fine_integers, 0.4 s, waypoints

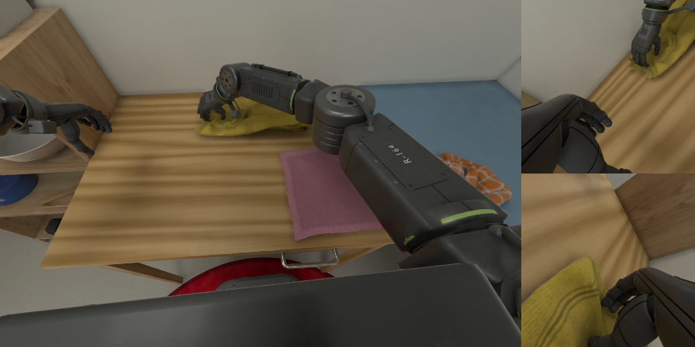R 657 96 796, 32 -4 -95, 11 99 0, 36, tips 12 14 104, 18 62 106, 4 63 105, -10 63 102, -23 65 92. L 460 322 930, 0 -1 -100, -98 20 0, 55, tips 13 -6 104, 18 -73 105, 3 -74 105, -10 -74 102, -23 -75 92. Base. Head -6 57. Camera 122 -5 1265, 54 -5 -84, -10 -100 0
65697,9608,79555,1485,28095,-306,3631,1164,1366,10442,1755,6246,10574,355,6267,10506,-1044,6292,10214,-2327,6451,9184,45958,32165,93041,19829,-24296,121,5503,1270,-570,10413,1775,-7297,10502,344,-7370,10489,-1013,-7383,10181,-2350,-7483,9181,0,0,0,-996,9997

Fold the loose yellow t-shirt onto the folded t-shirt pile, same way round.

65713,9117,79261,1484,28101,-250,2241,1237,2039,10435,1755,5410,10560,357,5431,10506,-1043,5453,10212,-2333,5604,9184,45983,32184,93028,19828,-24292,122,5551,1224,-570,10375,1770,-7279,10502,319,-7404,10499,-1009,-7388,10177,-2344,-7495,9184,12,4,2,-1004,9977
